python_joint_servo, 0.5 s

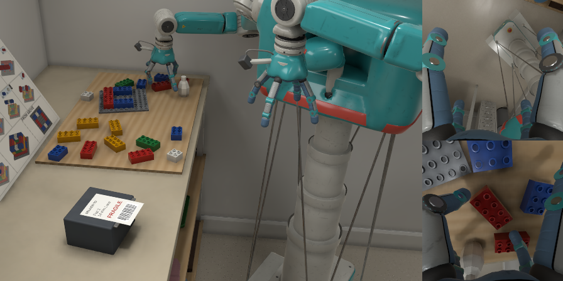R joints -54 29 54 117 -127 93 -19, -28 -646 851, -6 -14 -99, -95 32 1, 74, tips 0 -44 124, 93 0 112, 0 43 123, -90 0 114. L joints 98 26 -66 100 -80 96 5, 354 -7 1090, 0 0 -100, 0 -100 0, 126, tips 0 73 123, 73 0 123, 0 -73 123, -73 0 123. Torso joints 475. Base. Camera 1184 359 1541, -72 -47 -51, -56 83 4
right.servo_j([-0.948, 0.509, 0.939, 2.041, -2.225, 1.615, -0.338])
right.gripper.move(0.074)
right.move_thumb(0.000, -0.044, 0.124)
right.move_index(0.093, 0.000, 0.112)
right.move_middle(0.000, 0.043, 0.123)
right.move_ring(-0.090, 0.000, 0.114)
left.servo_j([1.706, 0.452, -1.150, 1.752, -1.389, 1.678, 0.095])
left.gripper.move(0.126)
left.move_thumb(0.000, 0.073, 0.123)
left.move_index(0.073, 0.000, 0.123)
left.move_middle(0.000, -0.073, 0.123)
left.move_ring(-0.073, 0.000, 0.123)
torso.move(0.475)
base.move(0.000, 0.000, 0.000)

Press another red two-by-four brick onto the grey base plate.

right.servo_j([-0.930, 0.492, 0.893, 2.009, -2.267, 1.571, -0.348])
right.gripper.move(0.057)
right.move_thumb(0.000, -0.034, 0.124)
right.move_index(0.097, 0.000, 0.109)
right.move_middle(0.000, 0.035, 0.123)
right.move_ring(-0.096, 0.000, 0.109)
